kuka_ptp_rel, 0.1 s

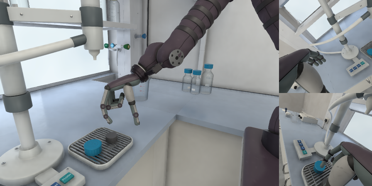R joints -12 25 13 128 -36 -8 20, 528 54 122, -3 33 -94, 78 60 18, 55, tips 15 -27 136, 21 55 141, 5 31 67, -9 29 61, -21 30 56. L joints -14 -22 -13 111 -26 54 3, 434 394 381, 0 0 -100, -100 0 0, 114, tips 15 24 137, 21 -109 141, 4 -109 141, -13 -110 136, -28 -111 118. Torso joints 528. Camera 222 401 358, 50 -80 -31, -85 -53 0

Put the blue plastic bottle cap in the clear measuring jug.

R: PTP_REL {A1 1.51, A2 2.90, A3 1.35, A4 -2.90, A5 -1.69, A6 0.37, A7 0.49}
